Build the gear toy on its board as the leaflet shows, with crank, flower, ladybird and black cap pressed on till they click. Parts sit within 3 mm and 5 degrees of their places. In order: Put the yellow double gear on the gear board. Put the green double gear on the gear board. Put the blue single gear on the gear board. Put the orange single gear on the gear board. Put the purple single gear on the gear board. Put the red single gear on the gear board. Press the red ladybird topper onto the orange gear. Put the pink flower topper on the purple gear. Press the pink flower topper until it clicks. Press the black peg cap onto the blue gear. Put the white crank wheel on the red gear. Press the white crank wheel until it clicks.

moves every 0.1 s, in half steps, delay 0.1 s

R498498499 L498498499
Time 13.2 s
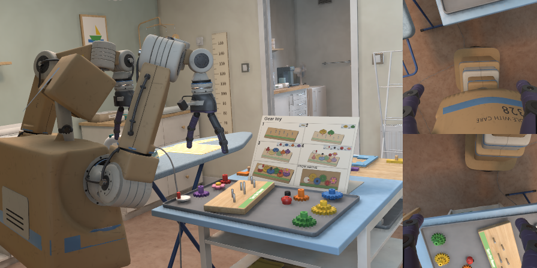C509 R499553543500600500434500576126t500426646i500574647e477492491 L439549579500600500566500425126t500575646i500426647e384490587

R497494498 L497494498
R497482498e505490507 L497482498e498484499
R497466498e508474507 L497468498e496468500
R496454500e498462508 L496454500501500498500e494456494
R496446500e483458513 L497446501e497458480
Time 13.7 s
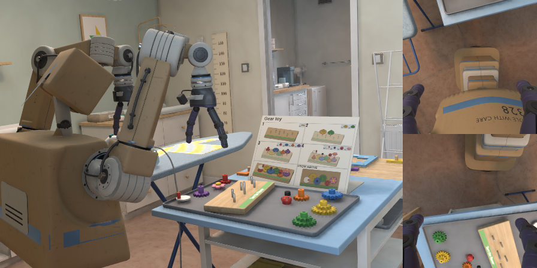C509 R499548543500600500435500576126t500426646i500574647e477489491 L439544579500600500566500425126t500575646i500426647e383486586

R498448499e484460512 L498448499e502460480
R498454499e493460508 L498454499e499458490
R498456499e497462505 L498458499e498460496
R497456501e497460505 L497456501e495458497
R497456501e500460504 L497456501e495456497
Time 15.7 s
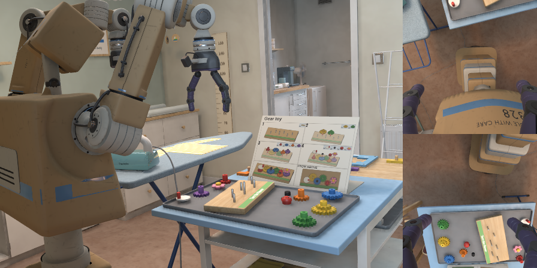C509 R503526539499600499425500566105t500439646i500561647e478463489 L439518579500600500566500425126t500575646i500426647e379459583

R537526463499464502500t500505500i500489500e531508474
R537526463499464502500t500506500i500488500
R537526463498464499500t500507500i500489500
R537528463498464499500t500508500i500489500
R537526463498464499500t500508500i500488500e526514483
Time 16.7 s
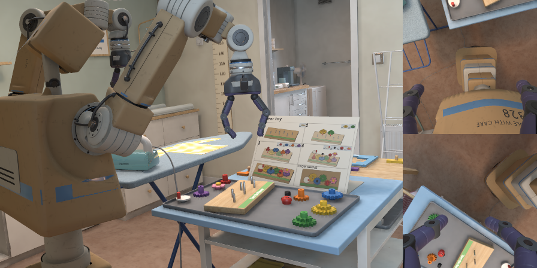C509 R525543519499600496400499503050t500462646i500529647e492469476 L440518579500600500566500425126t500575646i500426647e379459583

R536526465498464499500t500503500i500494499e529524484
R536526465498464499500t500512496i500479493e529524484
R536526465498464499500t500506499i500493498e529526484
R536526465498464496500t500502500i500506501e528528484
R536526465498464496500t500497502e526528483
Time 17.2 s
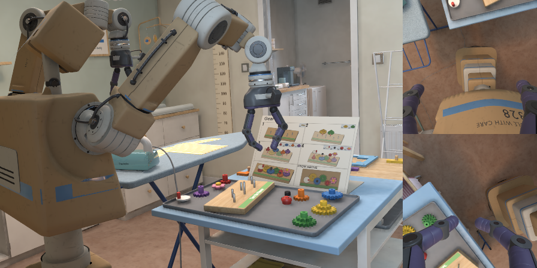C509 R536551509501600495405499469023t500476645i500516644e500475470 L440518579500600500566500425126t500575646i500426647e379458584

R536526465498464499500t500498501i500508502e525526484
R536526465498464499500e524528486
R534526464498464496500e523530483
R534526464498464496500e521530484
R536526465499464497500e520528486
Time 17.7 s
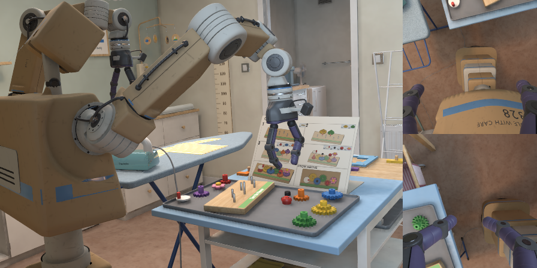C509 R546558501504600495419500442036t500473646i500526646e507483465 L440518579500600500566500425126t500575646i500426647e379459584

R537526463499464497500e520528486
R537526463499464497500e518528485
R537526463498464496500e517530487
R537526463498464496500e516530488
R536526465499464497500e515528490
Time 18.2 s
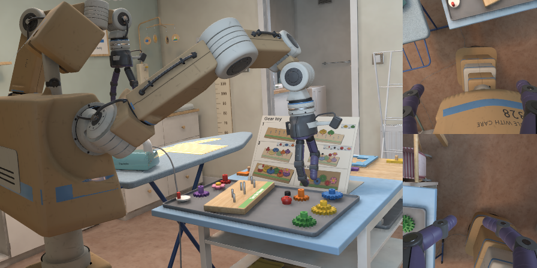C509 R558567490507600496446500416036t500473646i500526646e512490460 L440518579500600500566500425126t500575646i500426647e379459584

R537526463499464497500e515528490
R536526465499464497500e514530492
R536526465499464497500e512530495
R537526463499464497500e512528500
R536526465499464497500e512528500
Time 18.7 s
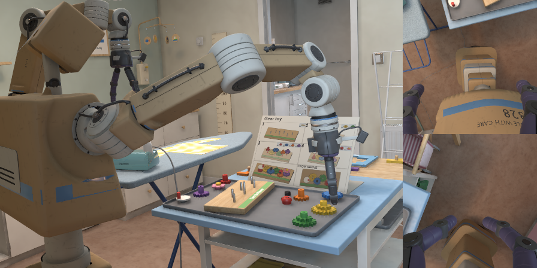C509 R568575481509600498474500403036t500473646i500526646e515498457 L440518579500600500566500425126t500575646i500426647e378459584

R534526464499464497500e512530502
R533530466500466496500e515532506
R531534469500468496500e514534508
R524538477499474497500e513534510
R514542483499482497500e512534507
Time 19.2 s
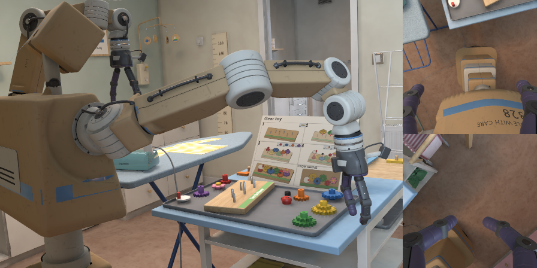C509 R579585471511599501508501400036t500473646i500526646e518506457 L440518579500600500566500425126t500575646i500426647e378459584

R506538490499490497500e510532503
R500526496e506524501
R498514499e504518500
hold
hold
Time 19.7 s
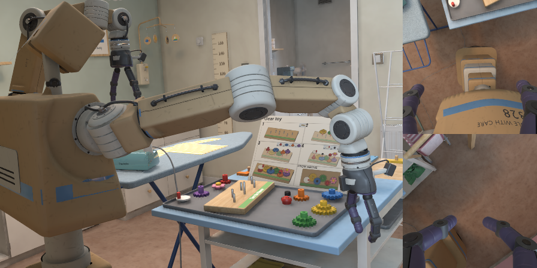C509 R581593469511599502515500401036t500473646i500526646e520513457 L440518579500600500566500425126t500575646i500426647e378458584

R496496500
hold
B502501502
B507505508
B515512517
B524518526
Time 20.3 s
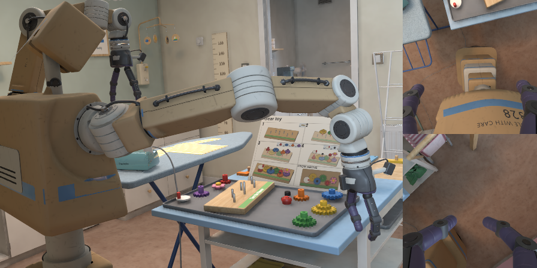C509 R583593474512599502516500401036t500473646i500526646e521513460 L439518581500600501567501426126t500575646i500426647e378458585

B531524533
B537529540
B539531543
B541533545
B541532545
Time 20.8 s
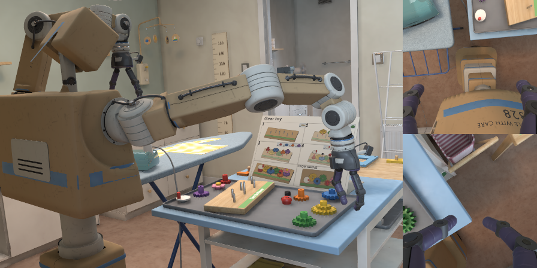C509 R591593525511599503530500405036t500473646i500526646e531513498 L434518611500600500577500436126t500575646i500426647e373458604

B538530543
B534527538
B528522530
B521516522
B513509514
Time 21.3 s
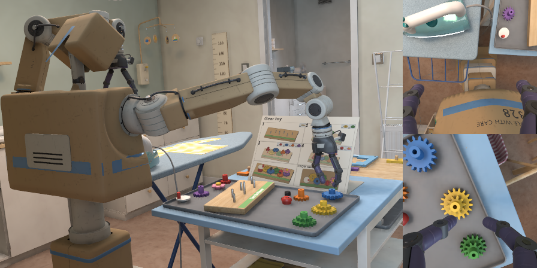C509 R592593574511599505543500410036t500473646i500526646e537513542 L424518638500600500585500447126t500575646i500426647e365458623

hold
hold
hold
hold
hold
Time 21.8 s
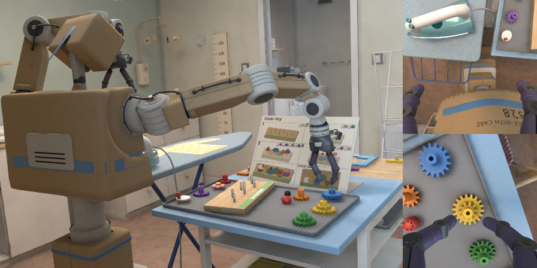C509 R592593579510599505545500410036t500473646i500526646e537513549 L423518640500600501586500449126t500575646i500426647e363458626

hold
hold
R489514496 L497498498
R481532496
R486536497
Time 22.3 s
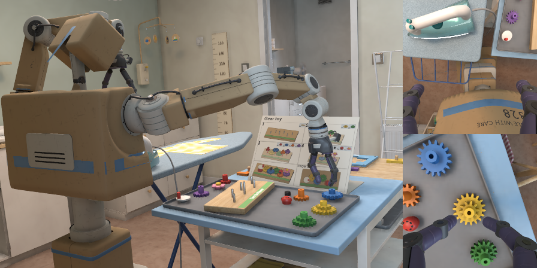C509 R590596579510599505545500410036t500473646i500526646e538514548 L423518640500600500586500449126t500575646i500426647e363458626

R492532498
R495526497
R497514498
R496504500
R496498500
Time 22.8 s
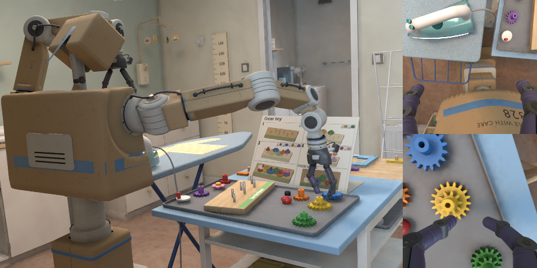C509 R589604579510599505544500410036t500473646i500526646e538518546 L423518640500600500586500449126t500575646i500426647e363458626

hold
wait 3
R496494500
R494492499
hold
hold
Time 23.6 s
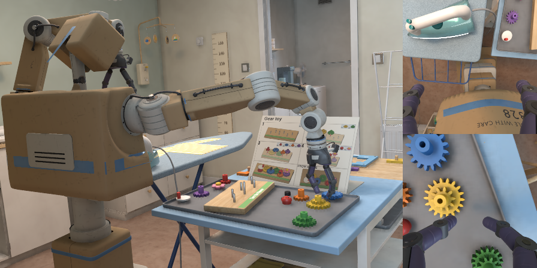C509 R589603579510599505544500410036t500473646i500526646e538517546 L423518640500600500586500449126t500575646i500426647e363458626

R495496504
R494496527
R496496548501500498500
R495498554
R494498547
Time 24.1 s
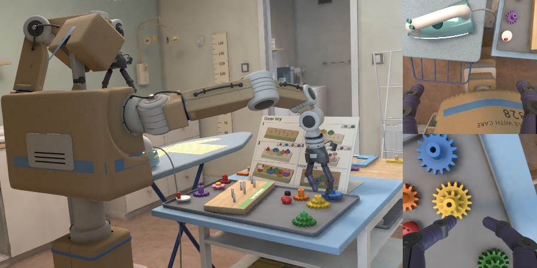C509 R589603585511599506545500410036t500473646i500526646e538518551 L423518640500600500586500449126t500575646i500426647e363458626

R494498536
R494498522
R497496510
hold
hold
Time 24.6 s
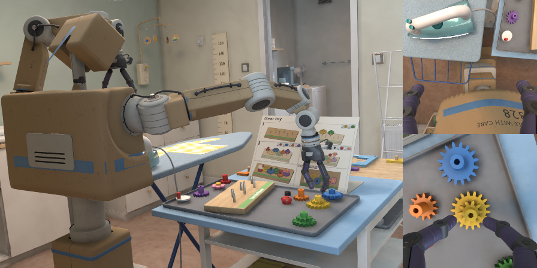C509 R589604593511599505544500410036t500473646i500526646e537519559 L423518640500600500586500449126t500575646i500426647e363458626

hold
R497512498
R497526498t500506500i500494500
R497530498t500512500i500488500
R498526499t500501500i500498500
R497514498t500504499i500493498
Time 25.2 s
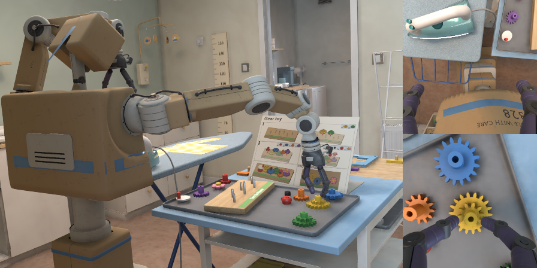C509 R589609593511599505544500410025t500479646i500521647e537522560 L423518640500600500586500449126t500575646i500426647e363458626

Rt500502500i500498500
Rt500507498i500493498
R497496498500500500500t500508497i500489496
Rt500509497i500486495
R496496500
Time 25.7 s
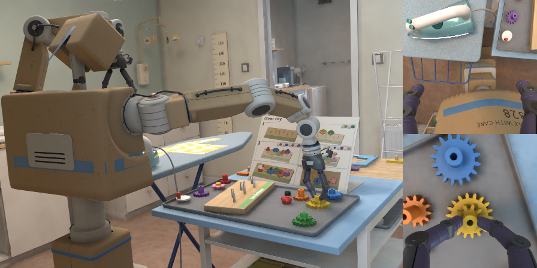C509 R589611593511599506544500410016t500483645i500516646e537523560 L423518640500600500586500449126t500575646i500426647e363458626

hold
hold
R497464498
R494430499
R476410505500496500500
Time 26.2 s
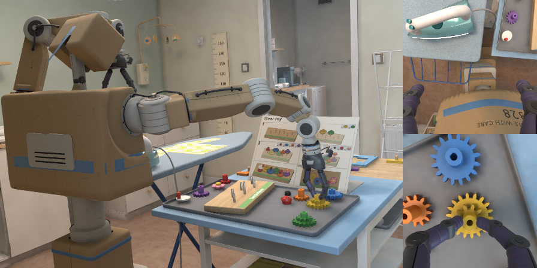C509 R589610593511599505545500410015t500483646i500515646e537522560 L423518640500600500586500449126t500575646i500426647e363458626

R456410509500494500500
R431422516500492500500
R411444523499488502500
R398462530499486502500
R393476531499484502500
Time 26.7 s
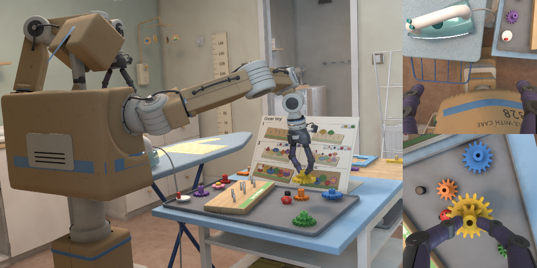C509 R576588597511599507550500414015t500483646i500515646e536509550 L423518640500600500586500449126t500575646i500426647e363458626

R392486533499484502500
R390492532499484502500e494484510
R390496532499486502500e491478520
R387498533499486502500e488474530
R390498532501484503500e487478536
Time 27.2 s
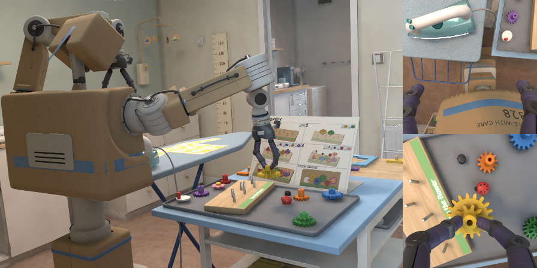C509 R551585605511599508561499421015t500483646i500515646e535504549 L423518640500600500586500449126t500575646i500426647e364458626

R396500529500484504500
R406510527500486504500
R424522521499490502500
R448534514499494502500
R471540507
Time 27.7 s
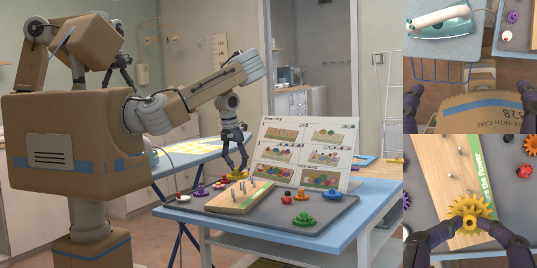C509 R523588613509599509572499430015t500483646i500515646e532501560 L423518640500600500586500449126t500575646i500426647e364458626

R487534502502498501500
R496522500
R497510498
hold
hold
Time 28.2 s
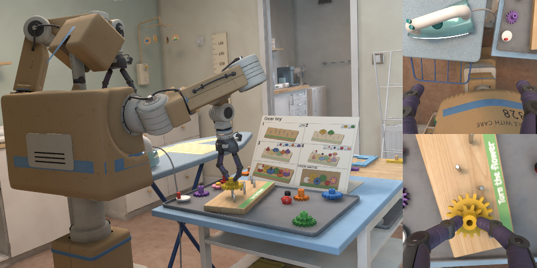C509 R519596615509599509573500431015t500483646i500515646e532505564 L423518640500600500586500449126t500575646i500426647e364458626

hold
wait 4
R498498495
R499502493
R498504495
R497506498
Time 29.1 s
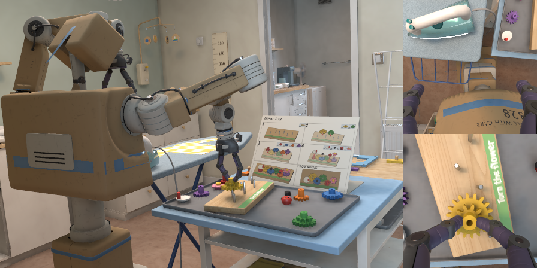C509 R519596614508599509573500431015t500483646i500515646e533506563 L423518640500600500586500449126t500575646i500426647e364458626

R497508501
R497508501
R497508498
R497508498
R498508499
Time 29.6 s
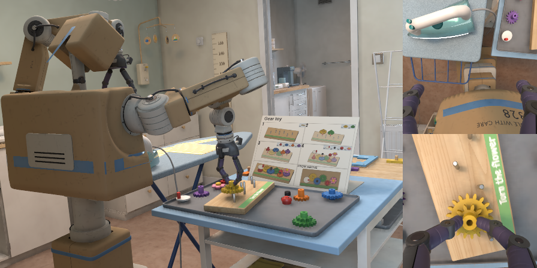C509 R519599614508599509573500431015t500483646i500515646e533507564 L423518640500600500586500449126t500575646i500426647e364458626

R498508499500500500500
R497508498
R496508500
R497508501
R498508499
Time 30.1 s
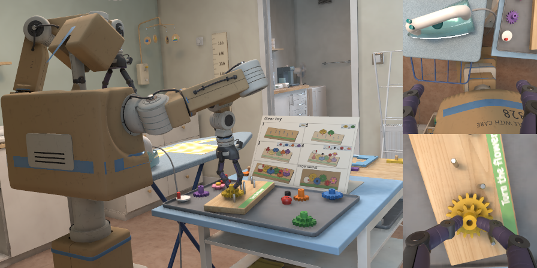C509 R519603614508599509573500431015t500483646i500515646e533509564 L423518640500600500586500449126t500575646i500426647e364458626

R498508499t500507498i500490497
Rt500503499i500496499
Rt500499500i500501500
Rt500497500i500503500
Rt500496500i500504500
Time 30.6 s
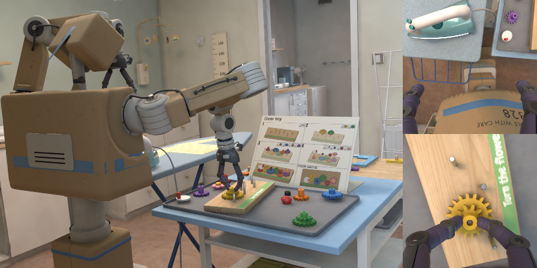C509 R519605614508599509573500431017t500483646i500517646e533510565 L423518640500600500586500449126t500575646i500426647e364458626

hold
Rt500497500
Ri500502500
hold
Ri500502500
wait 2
R501468498
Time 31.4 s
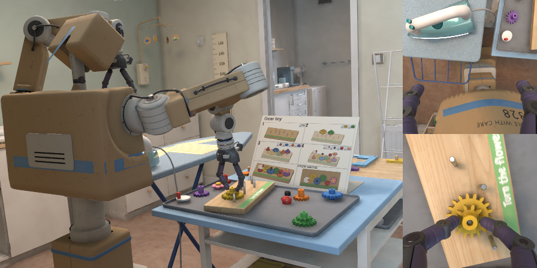C509 R519605614508599509573500431028t500477646i500522646e533510565 L423518640500600500586500449126t500575646i500426647e364458626

R513444498500502500500t500496500i500504500e495468484
R548454497501506498500e500476475
R582476498502508497500
R599490499502510497500
R605496497503510495500
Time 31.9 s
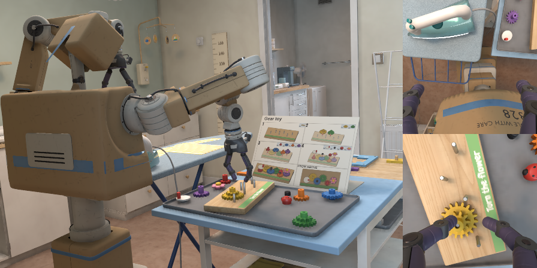C509 R527596614509599510571500429035t500474646i500525646e534506559 L423518640500600500586500449126t500575646i500426647e364458626

R603496496504510493500
R603496496504510493500
R601496495504510493500
R603496489504512493500
R598498477504514493500e505524503
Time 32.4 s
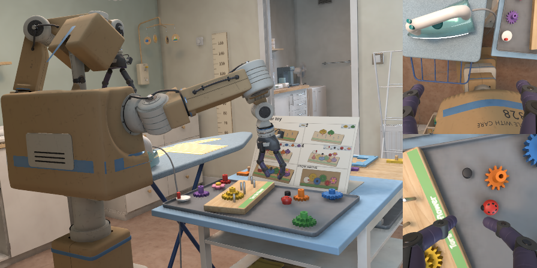C509 R559596613514598511563500422036t500474646i500526646e536509556 L423518640500600500586500449126t500575646i500426647e363458626

R596496465505516491500e508530493
R576498442505518491500
R555498419506520490500
R519496405504518489500
R489496397503516490500
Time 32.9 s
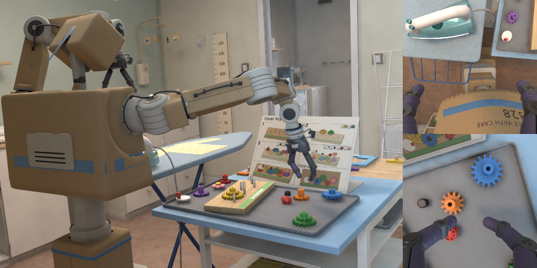C509 R582596601521597513550501414036t500474646i500526646e538515548 L423518640500600500586500449126t500575646i500426647e363458626

R469496400504514493500
R459496406503514495500
R462496421500510496500
R467498436499508497500
R471500447501508498500
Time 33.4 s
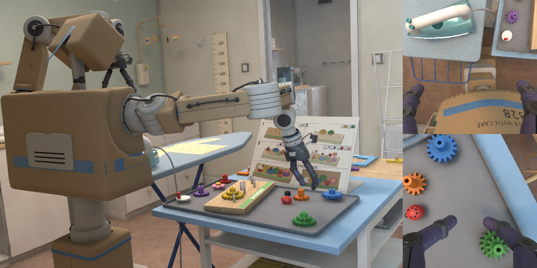C509 R576596575530595513539500408036t500474646i500526646e535523518 L423518640500600500586500449126t500575646i500426647e363458626

R475502456500506500500
R483500465498504499500
R488498473498504499500e489500480 Le505502498
R488498477
R485500473498504499500
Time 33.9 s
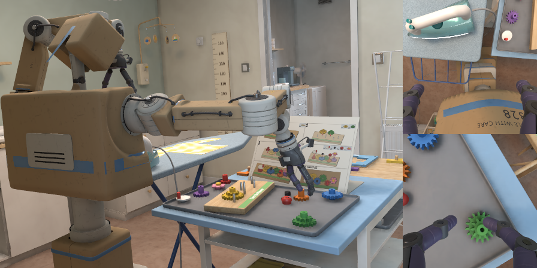C509 R571597564532594512534500406036t500474646i500526646e531529508 L423518640500600500586500449126t500575646i500426647e364458626

R487498474501504498500
R488512477501504498500
R488526477
R490528485
R493520492501500498500
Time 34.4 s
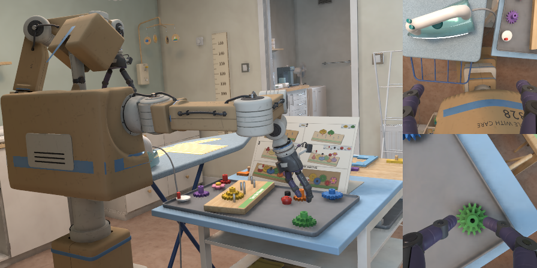C509 R568599558533594511531500405036t500474646i500526646e527529502 L423518640500600500586500449126t500575646i500426647e364458626

R495510497
hold
hold
R498512499
R498526499t500505500i500495500
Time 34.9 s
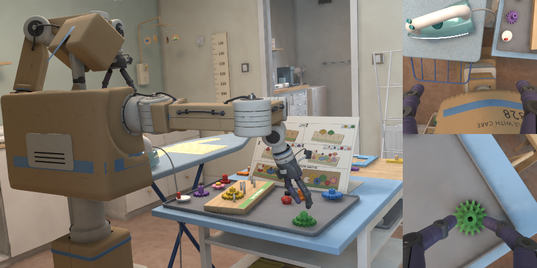C509 R568604557534594511531500405036t500474646i500526646e526530501 L423518640500600500586500449126t500575646i500426647e364458626

R498530499t500512500i500489500
R497526501500500500500i500489500
R496514500t500502499i500496499
Rt500505498i500491497
Rt500509496i500486494
